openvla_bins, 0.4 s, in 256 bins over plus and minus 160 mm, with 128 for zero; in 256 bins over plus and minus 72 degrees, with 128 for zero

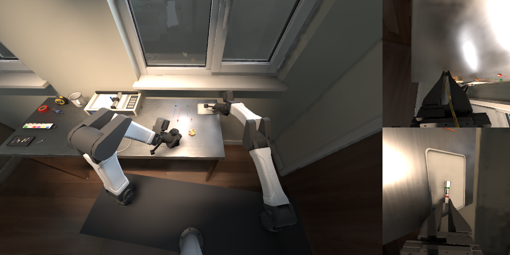R 157 -130 942, -17 0 99, 16 -99 2, 12. L -86 104 784, 61 16 78, -50 -68 53, 8. Camera 716, 0 -58 -81

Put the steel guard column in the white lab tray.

128 130 132 128 128 128 8 129 129 131 129 129 128 0
